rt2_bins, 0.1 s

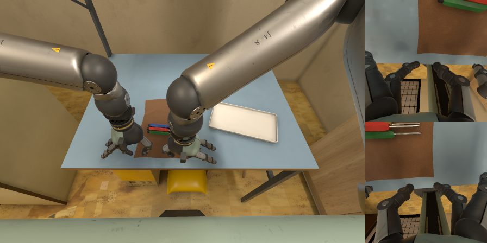R 354 -3 53, 8 2 -100, -4 -100 -3, 42, tips 0 -36 145, 23 103 129, 0 24 147, -23 102 129. L 364 155 55, -12 -3 -99, -4 -100 4, 28, tips 0 24 145, 23 -103 129, 0 -22 147, -23 -103 129. Base. Camera 127 0 577, 57 -1 -82, -1 -100 0

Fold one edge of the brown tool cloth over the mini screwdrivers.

0 128 128 128 128 128 128 195 128 130 128 128 128 128 128 128 128 128 128 128 128 128 128 128 128 128 197 128 128 128 128 128 128 128 128 128 128 128 128 128 128 128
